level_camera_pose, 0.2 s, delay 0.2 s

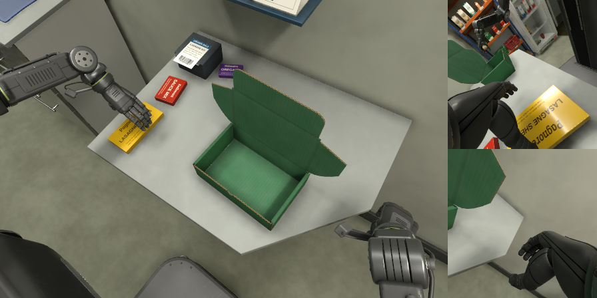R 272 632 134, 3 100 5, 64 -6 77, 35, tips 12 16 105, 17 63 105, 3 63 105, -10 64 102, -23 65 91. L -342 690 472, 0 100 0, -81 0 59, 81, tips 13 27 93, 18 -105 94, 3 -106 95, -11 -106 92, -24 -100 76. Base. Camera 751, -7 89 46, 100 8 0
R568658284503600505564494577035t500500500i500500500m500500500r500500500l500500500 L415672368500600500419500559081t500500500i500500500m500500500r500500500l500500500 B500500500

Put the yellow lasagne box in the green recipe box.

Rr500499500 L414684368500600500419500559081t500497502i500507506m500507506r500508506l500504504
